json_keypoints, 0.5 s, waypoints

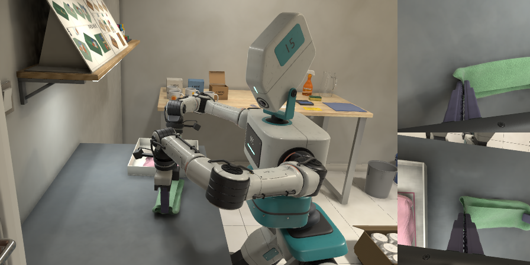R 417 -102 44, 4 27 -96, 15 95 27, 3. L 441 99 29, -2 -15 -99, -13 -98 15, 4. Base. Camera 451 1064 632, -10 -94 -33, -99 9 5
{"right": {"points": [412.1, -133.6, 159.3, 415.0, -112.6, 40.7, 418.3, -90.8, 46.8]}, "left": {"points": [444.0, 117.4, 147.9, 440.0, 87.6, 31.1, 442.9, 111.0, 27.4]}, "base": [0.0, 0.0, 0.000]}

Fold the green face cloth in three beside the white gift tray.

{"right": {"points": [412.4, -129.9, 184.0, 415.5, -112.4, 64.7, 418.5, -89.7, 70.4]}, "left": {"points": [442.1, 132.0, 182.8, 440.4, 93.0, 68.7, 443.6, 116.1, 63.2]}}
